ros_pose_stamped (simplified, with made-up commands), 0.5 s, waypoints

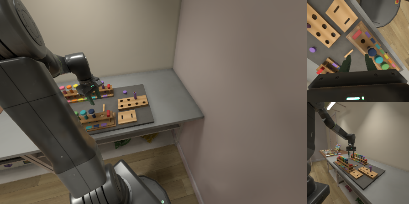R 456 -205 166, 0 1 -100, -31 95 1, 42. Base. Camera -114 -60 654, 48 -51 -71, -73 -68 0
pose: {position: {x: 0.4559, y: -0.2053, z: 0.1663}, orientation: {x: 0.156, y: -0.988, z: -0.003, w: 0.002}}
gripper: {position: 0.0416}
base: {forward: 0.0000, left: 0.0000, turn_left: 0.000}

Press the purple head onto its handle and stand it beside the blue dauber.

pose: {position: {x: 0.5096, y: -0.3766, z: 0.1016}, orientation: {x: 0.146, y: -0.989, z: -0.002, w: 0.000}}
base: {forward: -0.0001, left: -0.0001, turn_left: 0.000}
